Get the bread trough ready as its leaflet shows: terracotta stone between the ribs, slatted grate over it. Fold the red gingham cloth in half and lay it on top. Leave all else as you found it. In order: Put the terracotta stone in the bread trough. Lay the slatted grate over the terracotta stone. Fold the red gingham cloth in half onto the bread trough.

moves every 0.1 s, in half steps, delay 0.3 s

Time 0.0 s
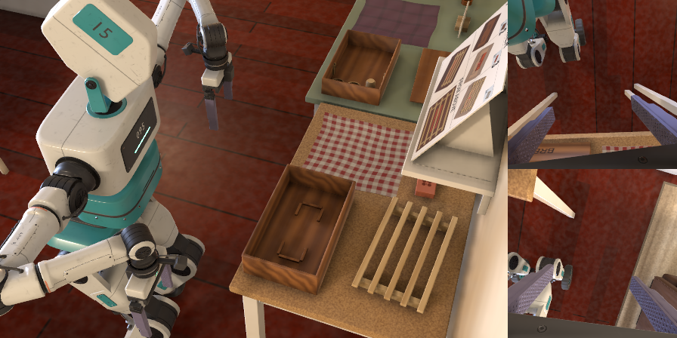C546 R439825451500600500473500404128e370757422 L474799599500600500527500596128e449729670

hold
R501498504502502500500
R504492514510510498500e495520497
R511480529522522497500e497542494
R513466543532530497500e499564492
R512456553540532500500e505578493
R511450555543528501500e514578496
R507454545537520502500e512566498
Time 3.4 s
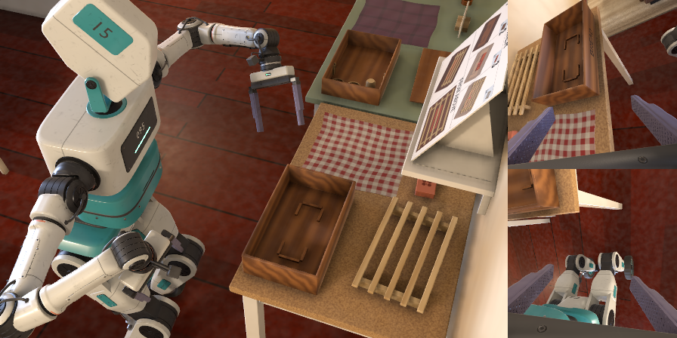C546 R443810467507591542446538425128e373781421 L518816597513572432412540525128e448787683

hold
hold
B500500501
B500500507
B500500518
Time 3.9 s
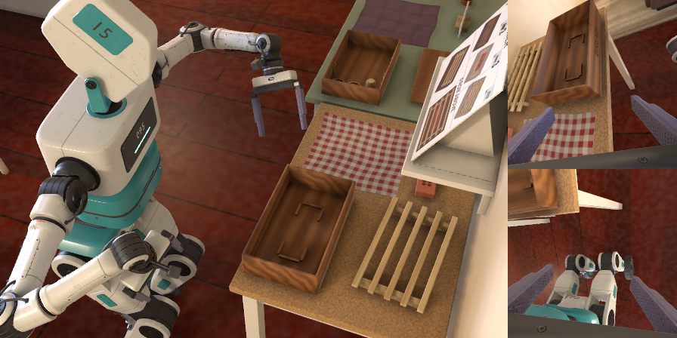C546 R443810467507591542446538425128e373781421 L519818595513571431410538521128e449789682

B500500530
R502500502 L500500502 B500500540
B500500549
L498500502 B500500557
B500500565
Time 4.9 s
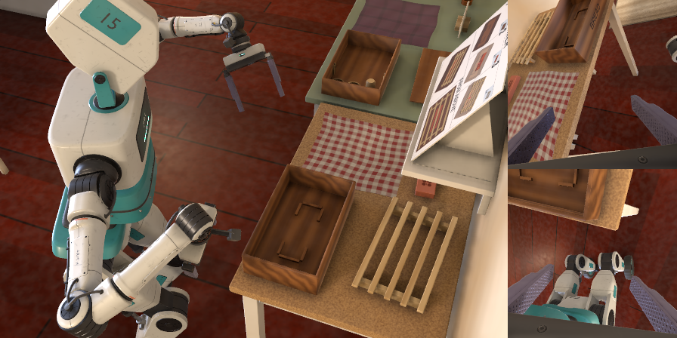C546 R468810487494591542471538412128e411780421 L502818633534571438408538493128e413789693

B500500575
B500500571
B500500565
L500500500 B500500558
B500500550
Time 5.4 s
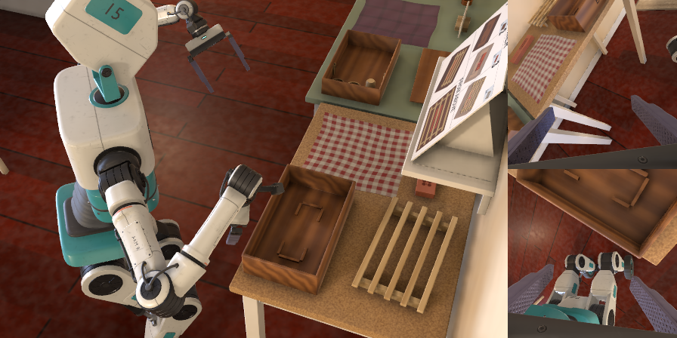C546 R485810513482591538497538408128e450780433 L475818662550571450414538466128e372789694

B500500540
B500500530
L502500498 B500500519
B500500508
R500500498 B505500501
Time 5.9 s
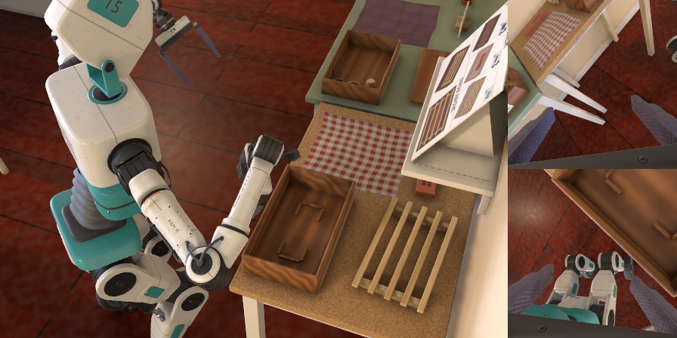C546 R492810532475591534515538409128e475780448 L454818676559571461422538450128e344789687

B514500500
B525500500
B535500501
L502502502 B544500501
B552500501
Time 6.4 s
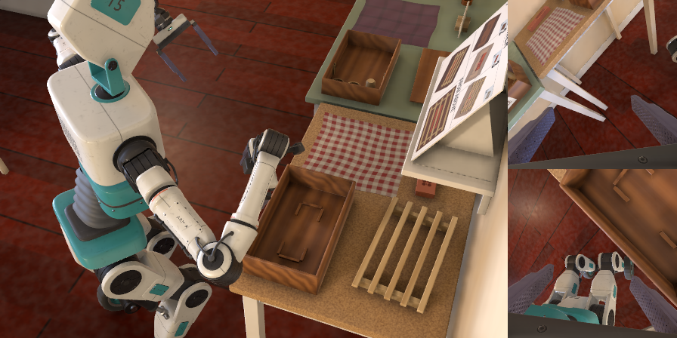C546 R496810536474591533517538409128e481781452 L454817679560571462423538449128e342789687

B558500500
B563500500
B565500501
B566500501
B565500501
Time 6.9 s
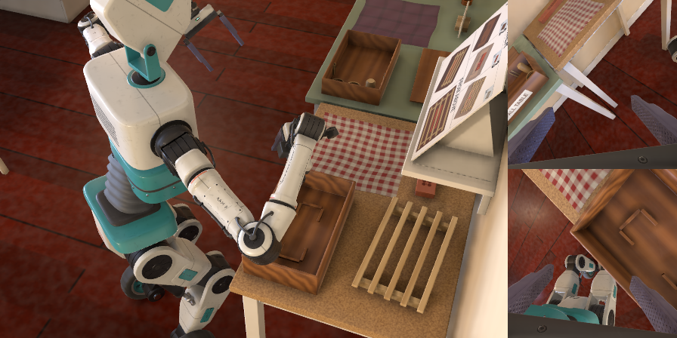C546 R519810550474591533517538409128e502781466 L477818694560571462423538449128e364789700

B563500501
B559500501
B553500500
B546500500
B537500500
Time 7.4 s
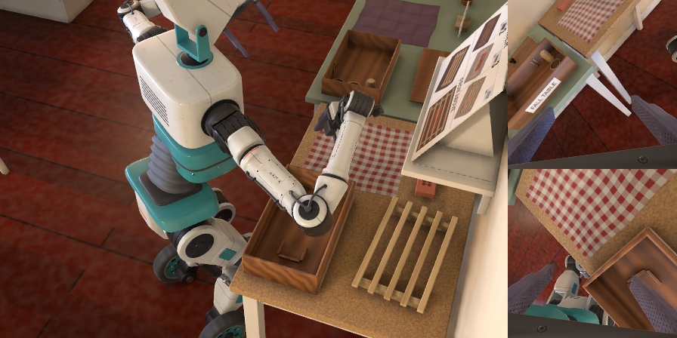C546 R550810569474591533518538409128e533781485 L508818713560571463423538448128e394789718

B527500500
B517500500
hold
B501500495
B500500486
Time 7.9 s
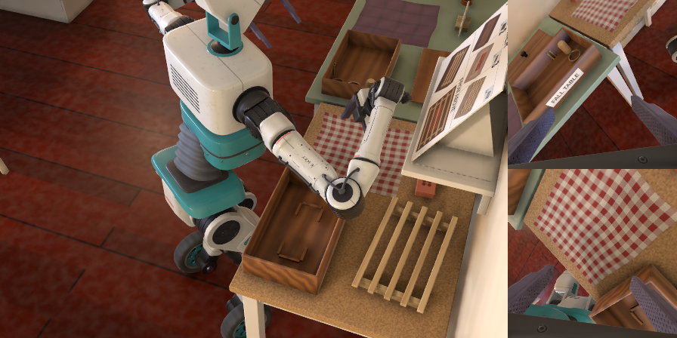C546 R568811580474591533518538409128e553781497 L526818724560571462423538448128e414789731

B502500475
B503500466
L502500498 B504500456
R500500498 B505500448
R500500498500502500500 B505500441
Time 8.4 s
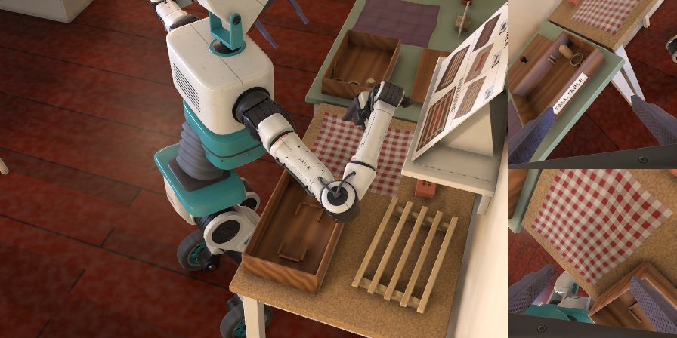C546 R567810576476591534513538408128e551781494 L533818721558571459421538452128e421789734

L502500500 B505500434
B505500429
R500500498 B506499425
B506499423
B506500421
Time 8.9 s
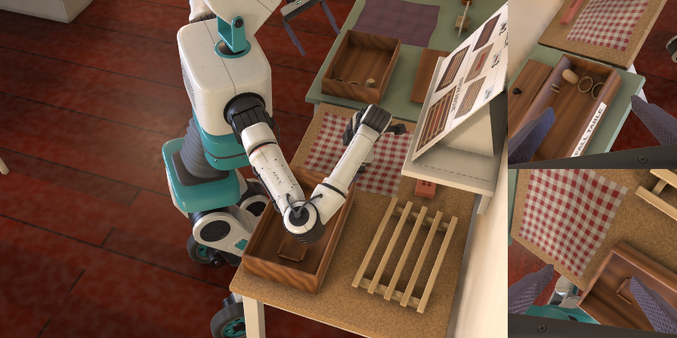C546 R561810555484591539492538408128e528782481 L559818704547571448412538471128e451790741

B506500421
L500500500 B506500422
B506499425
B505499429
B505500435
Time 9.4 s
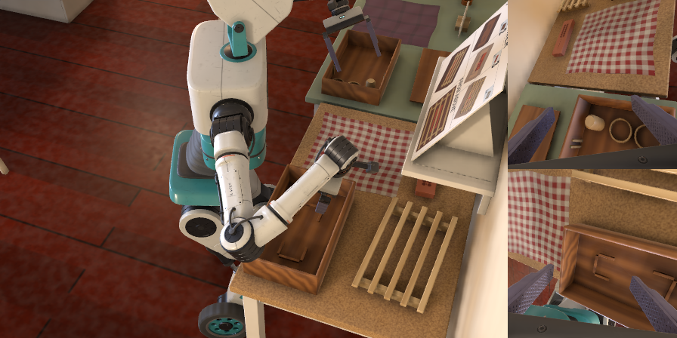C546 R545810531497591542465538415128e493782469 L588818674530571436407538498128e495790741

B504500441
B504500448
B503500457
R500500500 B503500466
L500500502 B502500475
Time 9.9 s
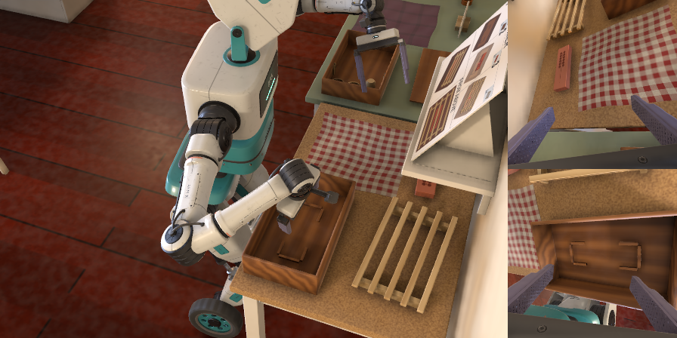C546 R527810514507591542445538426128e459783468 L604818642513571431410538522128e532790730

L500500502 B501500485
R502500502 L501498504
hold
R500500500500498500500
hold
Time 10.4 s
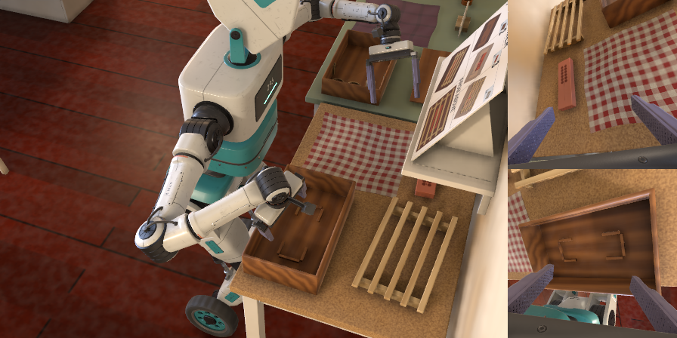C546 R518810509511591541437538432128e444782471 L608818629506571430413538531128e547790722

R500500500
hold
hold
L508510485501500504500
L519524465501500508500
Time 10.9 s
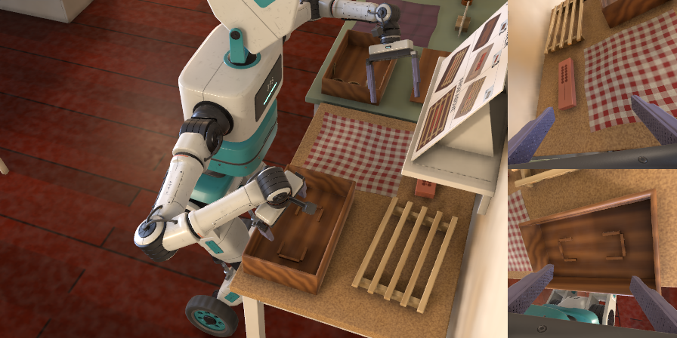C546 R518810509511591541438538431128e444781470 L608817629506571430413538530128e547789722

L532536444499500508500
L538544431501500508486
L541546425501500508500
L544546422502500510464
L544544422501498516500
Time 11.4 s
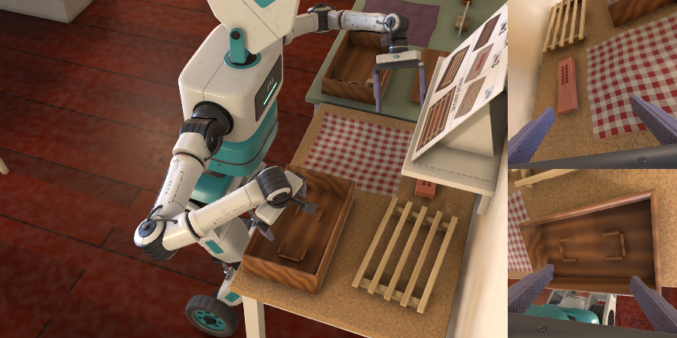C546 R519810509511591541438538431128e444781470 L613823620502571430411533531128e554797715

L542540420501498520460
L537532415501498520475
L530526410501498520500
L526522411503498518500
L521518416503498516500
